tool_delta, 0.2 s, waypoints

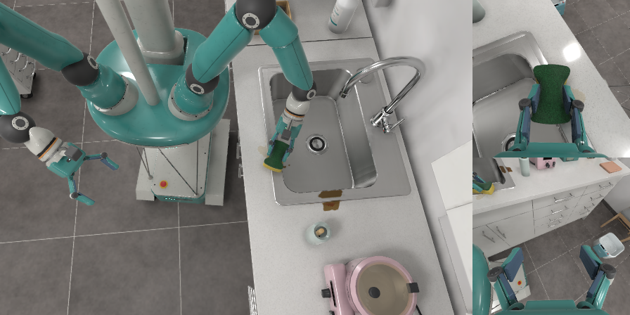R -332 795 217, 65 65 -40, -37 -18 -91, 96. L 144 982 377, -25 79 -56, -91 0 41, 40. Camera 1920, 1 94 35, 100 -1 0

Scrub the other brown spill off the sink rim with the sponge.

R500499499500500500500 L470520478500499500498
